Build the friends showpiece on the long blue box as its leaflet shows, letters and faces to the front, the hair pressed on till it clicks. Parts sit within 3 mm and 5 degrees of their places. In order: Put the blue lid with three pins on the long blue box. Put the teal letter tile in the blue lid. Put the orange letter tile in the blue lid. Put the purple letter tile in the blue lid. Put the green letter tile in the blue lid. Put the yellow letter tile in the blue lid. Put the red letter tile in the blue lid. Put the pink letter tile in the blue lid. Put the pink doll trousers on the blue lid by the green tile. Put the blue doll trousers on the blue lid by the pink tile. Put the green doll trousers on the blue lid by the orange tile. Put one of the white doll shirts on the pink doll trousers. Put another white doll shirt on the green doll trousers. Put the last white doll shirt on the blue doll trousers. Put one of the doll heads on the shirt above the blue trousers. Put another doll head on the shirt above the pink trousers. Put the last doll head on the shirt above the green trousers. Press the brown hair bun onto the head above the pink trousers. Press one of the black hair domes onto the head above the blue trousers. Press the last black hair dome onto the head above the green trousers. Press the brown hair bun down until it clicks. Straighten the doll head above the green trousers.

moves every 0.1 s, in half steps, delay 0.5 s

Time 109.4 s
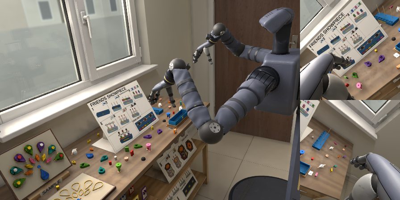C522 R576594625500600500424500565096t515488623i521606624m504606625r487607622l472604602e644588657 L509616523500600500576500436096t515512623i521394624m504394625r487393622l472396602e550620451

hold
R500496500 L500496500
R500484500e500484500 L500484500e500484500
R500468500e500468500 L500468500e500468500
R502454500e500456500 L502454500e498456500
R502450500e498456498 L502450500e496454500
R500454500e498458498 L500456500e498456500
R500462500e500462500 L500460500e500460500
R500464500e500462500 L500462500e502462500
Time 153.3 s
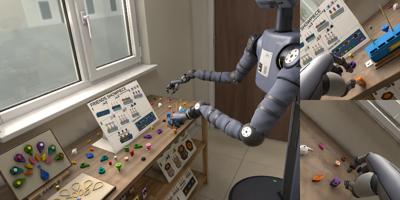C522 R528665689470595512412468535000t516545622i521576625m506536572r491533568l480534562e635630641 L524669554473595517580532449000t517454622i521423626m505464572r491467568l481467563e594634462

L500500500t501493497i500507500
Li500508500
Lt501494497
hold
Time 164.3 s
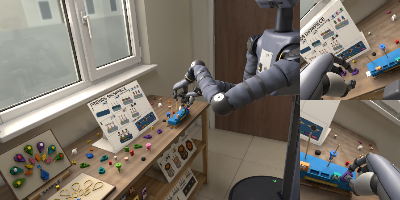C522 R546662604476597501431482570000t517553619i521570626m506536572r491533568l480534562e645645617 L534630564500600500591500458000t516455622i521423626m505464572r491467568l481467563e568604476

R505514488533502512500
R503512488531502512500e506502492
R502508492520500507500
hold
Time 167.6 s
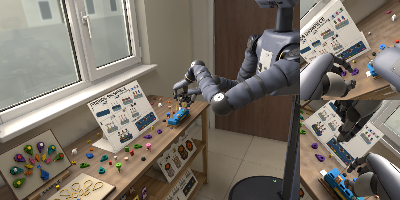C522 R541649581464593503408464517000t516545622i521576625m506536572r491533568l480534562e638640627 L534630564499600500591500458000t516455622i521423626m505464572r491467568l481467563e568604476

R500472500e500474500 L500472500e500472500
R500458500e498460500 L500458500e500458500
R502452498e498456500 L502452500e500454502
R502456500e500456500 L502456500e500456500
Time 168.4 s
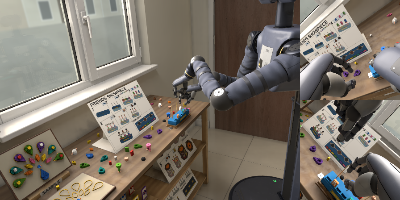C522 R541642582464593503408464517000t516545622i521576625m506536572r491533568l480534562e638635627 L534623564499600500591500458000t516455622i521423626m505464572r491467568l481467563e567598476

hold
hold
L500500500
B500500505
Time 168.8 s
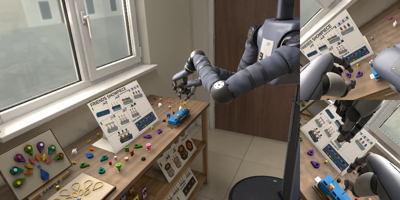C522 R542636581464593503408464517000t516545622i521576625m506536572r491533568l480534562e638628627 L534617564499600500591500458000t516455622i521423626m505464572r491467568l481467563e568591476

B500500516
B500500529
R498500496 L498500496 B500500542
L500498494 B500500553
R500498496 B500500562
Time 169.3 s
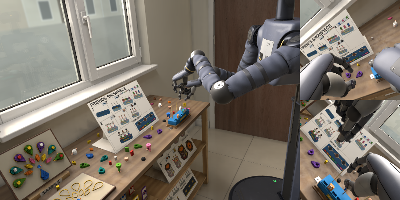C522 R541636581464593503408464517000t516545622i521576625m506536572r491533568l480534562e638628627 L534618564499600500591500458000t516455622i521423626m505464572r491467568l481467563e568591476

L500500498 B500500569
L500500498 B500500574
R500500498 B500500576
B500500576
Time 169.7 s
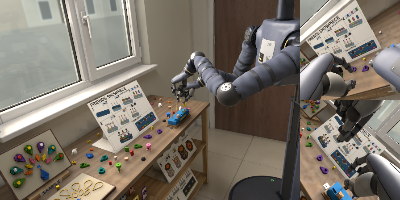C522 R537636570464593500407464508000t516545622i521576625m506536572r491533568l480534562e631628625 L531618551499600500594500467000t516455622i521423626m505464572r491467568l481467563e572591469

B500500575
B500500571
B500500563
B500500554
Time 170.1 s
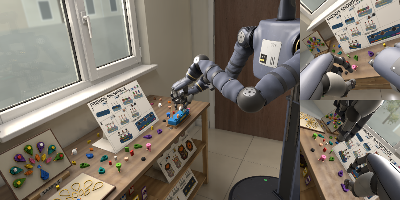C522 R532636542465593492407464489000t516545622i521576625m506536572r491533568l480534562e612628616 L530618523500600500599500487000t516455622i521423626m505464572r491467568l481467563e586591451

R500500502 L500500502 B500500544
R500500504 B500500532
L500500504 B500500519
B501500507
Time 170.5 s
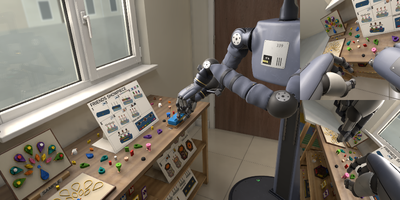C522 R532636514468593485412464469000t516545622i521576625m506536572r491533568l480534562e595628603 L535618495500600500600500509000t516455622i521423626m505464572r491467568l481467563e606591437

R498500504 L498500504 B507500501
R498500502 B518500499
B530500499
B540500500
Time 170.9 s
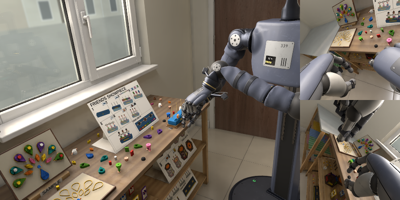C522 R535636498470593481416464458000t516545622i521576625m506536572r491533568l480534562e586628593 L540618480500600500598500521000t516455622i521423626m505464572r491467568l481467563e619591430

B548500500
B556500500
B562500500
B566500501
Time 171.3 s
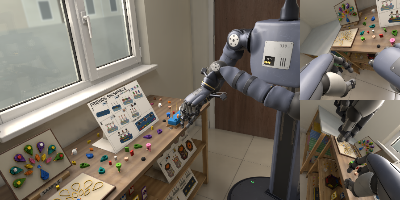C522 R532636496469593481417464458000t516545622i521576625m506536572r491533568l480534562e582628591 L537617477499600499598501522000t516455622i521423626m505464572r491467568l481467563e617591428

B567500501
B567500501
B565500501
B561500501
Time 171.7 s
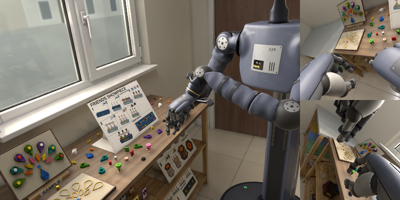C522 R514636483470593481417464458000t516545622i521576625m506536572r491533568l480534562e566628579 L519617464499600500598501522000t516455622i521423626m505464572r491467568l481467563e601591416

B555500500
B548500500
L504498502500500500500 B539500500
B528500500
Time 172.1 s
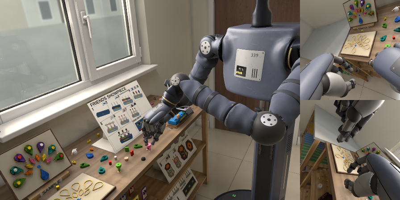C522 R490636466470593481417464458000t516545622i521576625m506536572r491533568l480534562e542628563 L495618447500600500598500522000t516455622i521423626m505464572r491467568l481467563e578591400

B516500500
R506496504 B506500499
B501500494
B499500485
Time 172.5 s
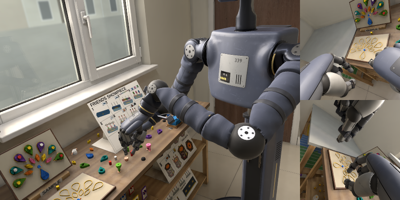C522 R471637453470593481417465458000t516545622i521576625m506536572r491533568l480534562e522628549 L476618434500600500598500522000t516455622i521423626m505464572r491467568l481467563e558591386

B499500474
B500500464
R498500502 L498500502 B500500455
B500500447
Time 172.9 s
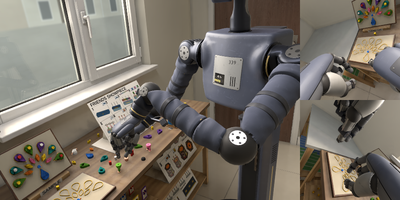C522 R466636449470593481417465458000t516545622i521576625m506536572r491533568l480534562e516628544 L471618431500600500598500522000t516455622i521423626m505464572r491467568l481467563e552591381

L500498504 B500500440
R502500502 B500500434
R500500502 B500500428
R500500502 B500500424
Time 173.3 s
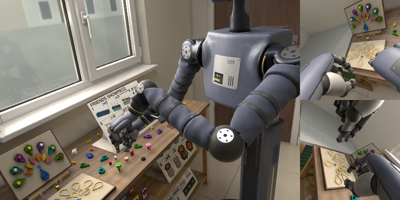C522 R464636460468593484413464465000t516545622i521576625m506536572r491533568l480534562e520628550 L468618442500600500599500513000t516455622i521423626m505464572r491467568l481467563e545591385

B500500421
B500500419
B500500418
B500500418
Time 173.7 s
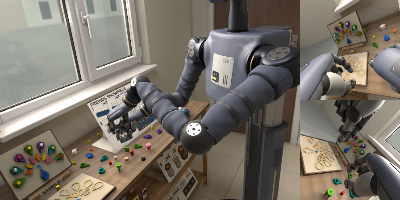C522 R462636485466593490408464481000t516545622i521576625m506536572r491533568l480534562e533628562 L462618466500600500600500495000t516455622i521423626m505464572r491467568l481467563e528591395

L502500500 B500500420
B500500423
B500500427
B500500432
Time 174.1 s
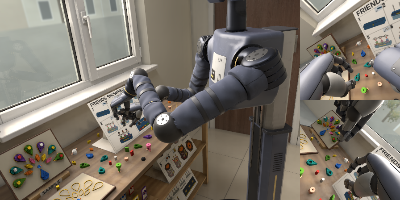C522 R467636516464593498407464504000t516545622i521576625m506536572r491533568l480534562e553628574 L462618497500600500596500472000t516455622i521423626m505464572r491467568l481467563e510591412

B500500438
B500500446
B500500454
L498500498 B500500463
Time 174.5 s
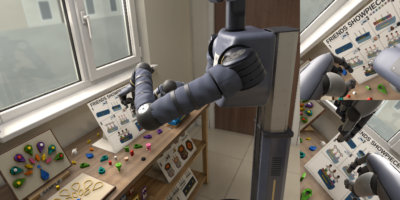C522 R478636545465593506410464525000t516545622i521576625m506536572r491533568l480534562e576628581 L469618528500600500587500450000t516455622i521423626m505464572r491467568l481467563e495591434

R498500498 B500500472
B500500482
R498498498 L498498496 B500500492
R498498498
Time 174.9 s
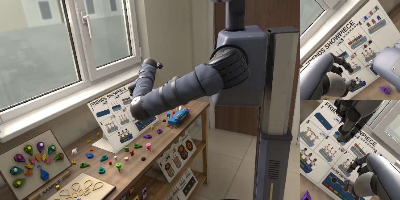C522 R491636564466593512416464541000t516545622i521576625m506536572r491533568l480534562e595628582 L479618549500600500576500435000t516455622i521423626m505464572r491467568l481467563e488591454

hold
R500500498
hold
hold
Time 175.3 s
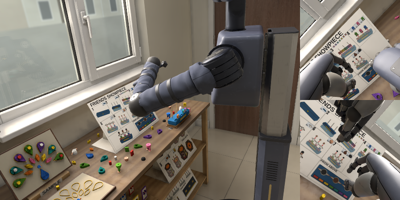C522 R497636572467593515419464547000t516545622i521576625m506536572r491533568l480534562e603628581 L484618557500600500571500430000t516455622i521423626m505464572r491467568l481467563e486591463

L497482490
R496502498500498500500 L491462479
R478508493498486496500 L486442467
R455518485498470492500 L482428459
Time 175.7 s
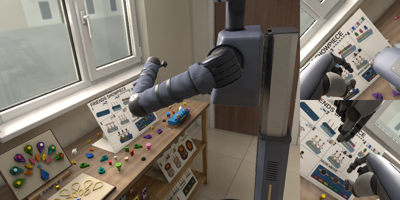C522 R497636571467593515419464547000t516545622i521576625m506536572r491533568l480534562e603628581 L484617557500600500571500430000t516455622i521423626m505464572r491467568l481467563e486591463

R433528478497452490500 L480422457
R420536469497438488500 L482426459e473450472
R418538463497432490500 L486442467e473442472
R424538458498430492500 L489458477e483458481
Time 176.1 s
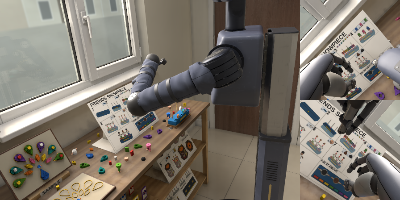C522 R496637571468594514418465546000t516545622i521576625m506536572r491533568l480534562e603628581 L483612554500600500571500430000t516455622i521423626m505464572r491467568l481467563e485590461

R433536452498430494500 L497478488e493482490
R437536446498432496500 L500492496
R443536437500432498500
R448536429502430498500
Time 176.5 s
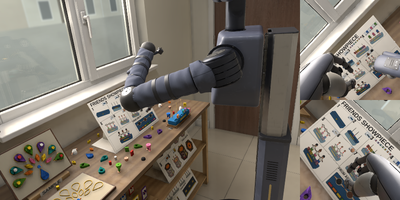C522 R481643565473596502405473512000t516545622i521576625m506536572r491533568l480534562e593623589 L479596545499600500571501430000t516455622i521423626m505464572r491467568l481467563e480582456

R450534423502430500500
R454534419502432500500
R459534416502432502500
R464530420500434502500
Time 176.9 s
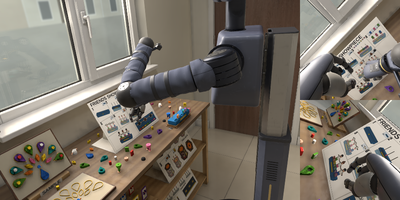C522 R468652553481598490409478464000t516545622i521576625m506536572r491533568l480534562e575613596 L478592543500600500571500430000t516455622i521423626m505464572r491467568l481467563e478576453

R473522436500446502500
R480516457500462504500
R491510479502480502500
hold
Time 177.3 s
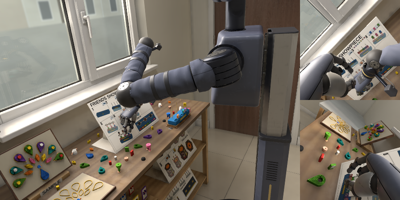C522 R458660537489598483438480424000t516545622i521576625m506536572r491533568l480534562e554608588 L478592543500600500571500430000t516455622i521423626m505464572r491467568l481467563e478576453

hold
hold
L500500500
R500500498
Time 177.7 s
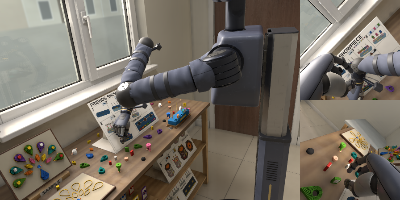C522 R453664524494598480468479408000t516545622i521576625m506536572r491533568l480534562e537604569 L478592543500600500571500430000t516455622i521423626m505464572r491467568l481467563e478576453

R504512496
R512532495500496502500
R512544495500494502500
R506546498
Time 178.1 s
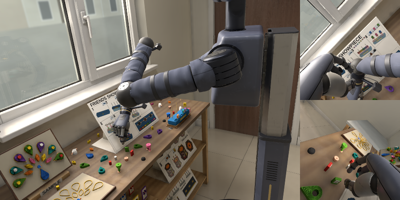C522 R453664524494598480469479407000t516545622i521576625m506536572r491533568l480534562e535603567 L478592543500600500571500430000t516455622i521423626m505464572r491467568l481467563e478576453

R500534498
R500516500
hold
hold
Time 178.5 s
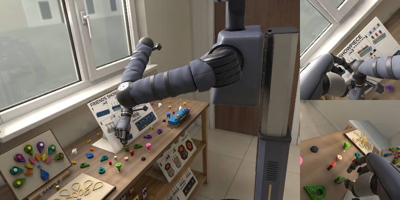C522 R454669524493598480471479407000t516545622i521576625m506536572r491533568l480534562e536604566 L478592543500600500571500430000t516455622i521423626m505464572r491467568l481467563e478576453

hold
hold
Rt501507497i500492500
hold
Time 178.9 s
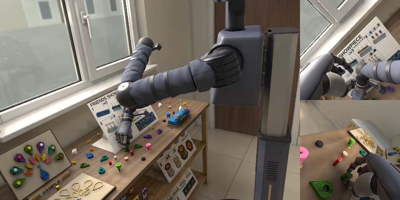C522 R455674523494598480472479406000t516545622i521576625m506536572r491533568l480534562e534604560 L478592543500600500571500430000t516455622i521423626m505464572r491467568l481467563e478576453

hold
hold
Rt501505498i501497500
Rt501508496i501496499
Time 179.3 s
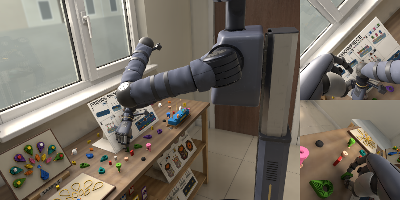C522 R455674524494598480472479406000t516545622i521576625m506536572r491533568l480534562e534604561 L478592543500600500571500430000t516455622i521423626m505464572r491467568l481467563e478576453

Rt502509495i501494499
Rt502510494i500493498
Ri499492498
Ri498491498
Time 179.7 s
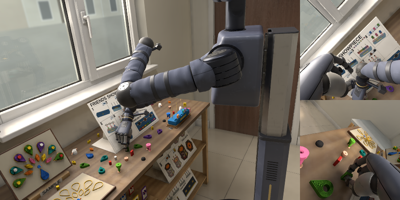C522 R455674524494598480472479406000t517550620i521570626m506536572r491533568l480534562e534604561 L478592543500600500571500430000t516455622i521423626m505464572r491467568l481467563e478576453

hold
hold
R502482502500502498500
R504464508502506498500
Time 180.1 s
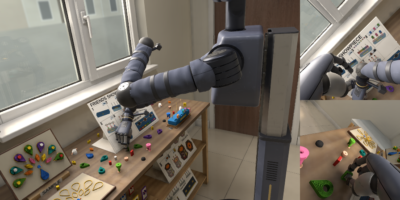C522 R455674524494598480472479406000t518553618i522570626m506536572r491533568l480534562e534604561 L478592543500600500571500430000t516455622i521423626m505464572r491467568l481467563e478576453

R512458529508518496500
R521458547514530495500
R535458558519540491500
R549458563521550489500
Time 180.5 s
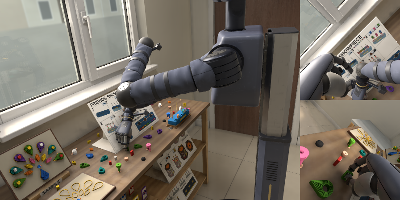C522 R455674524494598480472479406000t518554618i521570626m506536572r491533568l480534562e534604561 L478592543500600500571500430000t516455622i521423626m505464572r491467568l481467563e478576453

R561460561523560487500
R573464556521564487500
R583468549519564487500
R592474543519566489500
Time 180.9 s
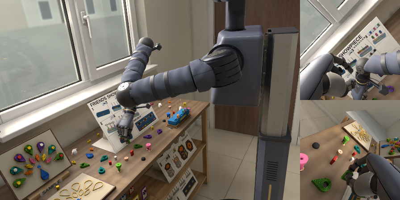C522 R458665531494599489456488411000t518554618i521570626m506536572r491533568l480534562e542606574 L478592543500600500571500430000t516455622i521423626m505464572r491467568l481467563e478576453

R596480539519566489500
R600484538517566491500
R606488536514566495500
R612494534516566499500
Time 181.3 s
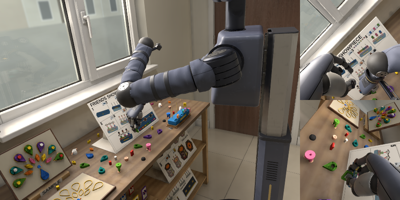C522 R472657545502600507422506438000t518554618i521570626m506536572r491533568l480534562e557604594 L478592543500600500571500430000t516455622i521423626m505464572r491467568l481467563e478576453

R614500536516566503500e567510512
R614502542518566509500e572508510
R611506552519564517500e582504509
R607508564521560523500e590496511
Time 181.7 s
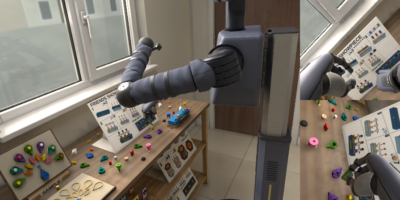C522 R493653554513598515403516482000t518554618i521570626m506536572r491533568l480534562e571604602 L478592543500600500571500430000t516455622i521423626m505464572r491467568l481467563e478576453

R594508579519556527500e593480515
R577506594512550529500e593456523
R557508597506538528500e581440527
R537512584503526524500e561442523
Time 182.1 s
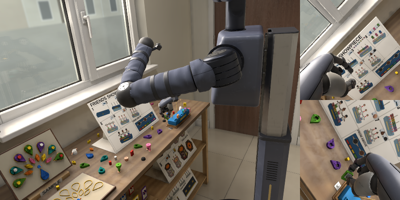C522 R517653564515597519405509531000t518554618i521570626m506536572r491533568l480534562e587606606 L478592543500600500571500430000t516455622i521423626m505464572r491467568l481467563e478576453

R521522557501516516500e535464512
R509536527500508508500
R504536508
R502520500
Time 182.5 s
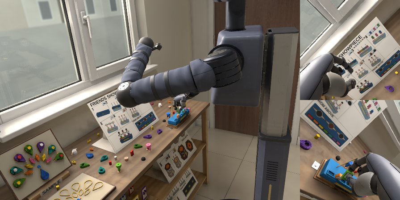C522 R535654582503597525425485565000t518554618i521570626m506536572r491533568l480534562e607601610 L478592543500600500571500430000t516455622i521423626m505464572r491467568l481467563e478576453

hold
hold
hold
R500500500500492500500
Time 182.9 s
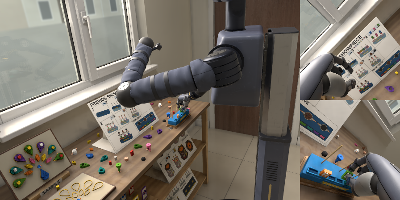C522 R539660592495597525434478572000t518554618i521570626m506536572r491533568l480534562e616593613 L478592543500600500571500430000t516455622i521423626m505464572r491467568l481467563e478576453

R500500502502484502500
R504500502500482502500
R504502502500482502500
R502504502500488502500
R500508500
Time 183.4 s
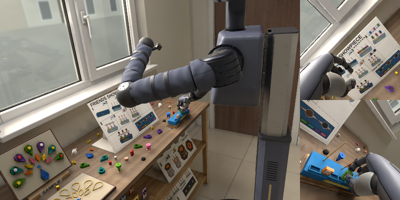C522 R539661592495597525434478572000t518554618i521570626m506536572r491533568l480534562e616594612 L478592543500600500571500430000t516455622i521423626m505464572r491467568l481467563e478576453

R500506500
R500504500
R498502500
R496504498500500504500
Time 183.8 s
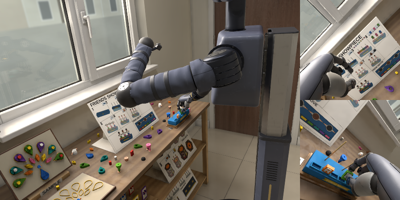C522 R539661593491596525426477563000t518554618i521570626m506536572r491533568l480534562e619589614 L478592543500600500571500430000t516455622i521423626m505464572r491467568l481467563e478576453

R500506500499500516500
R508512500498498528500
R512516501498498534500
R512514501498498532500
